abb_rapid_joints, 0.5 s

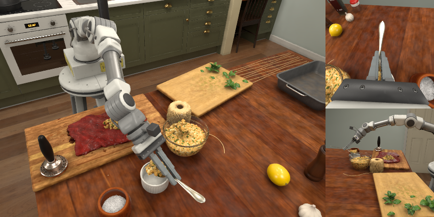R joints -2 69 -23 42 67 41 130, 858 7 98, 68 31 -67, 24 -95 -19, 5. Torso joints 335. Camera 1155 -205 641, -67 39 -64, 49 87 2
MoveAbsJ [-1.9,68.5,-22.5,42.0,66.7,40.6,130.2], vmax, fine, tool0;
g_MoveTo 5.4;
Set_torso [335.5];

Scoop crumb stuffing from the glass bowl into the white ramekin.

MoveAbsJ [7.0,67.6,-7.8,48.3,85.5,43.4,104.6], vmax, fine, tool0;
g_MoveTo 0.0;
